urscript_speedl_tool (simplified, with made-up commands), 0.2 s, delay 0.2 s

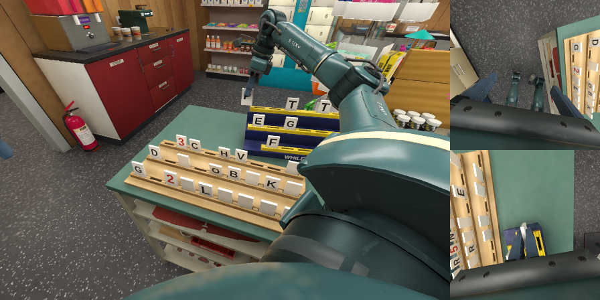R 83 264 619, -25 97 3, 19 1 98, 6. L -363 166 149, 0 100 0, 73 0 68, 110. Base. Head -43 41. Camera 473, 0 66 75, 100 0 0

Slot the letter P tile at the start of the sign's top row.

right: speedl(in_tool([-0.053, 0.024, -0.012, 0.00, 0.00, 0.00]), a=5)
right: rq_move(255)
left: speedl(in_tool([0.000, 0.000, 0.000, 0.00, 0.00, 0.00]), a=5)
left: rq_move(0)
set_base([0.000, 0.000, 0.00])
set_head([0.00, 0.00])
